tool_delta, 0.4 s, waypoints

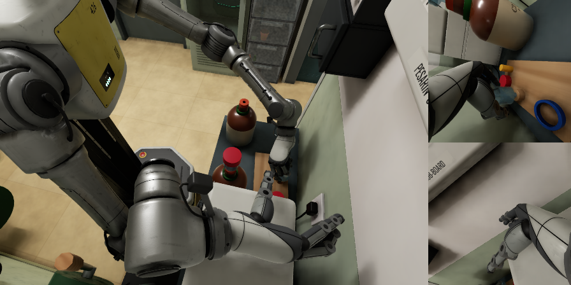R 137 346 108, 63 37 69, 73 3 -68, 104, tips 9 -10 133, 25 112 135, 7 113 135, -11 113 131. L 251 722 323, 42 84 -34, 62 0 78, 37, tips 13 -14 134, 16 -88 135, 7 -47 80, -11 -44 71. Base. Camera 1474, -1 85 53, 100 2 0

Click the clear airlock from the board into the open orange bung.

R500500500500500500500 L500500499500500500493t500497500i500508500m500500499r500500500 B500500500
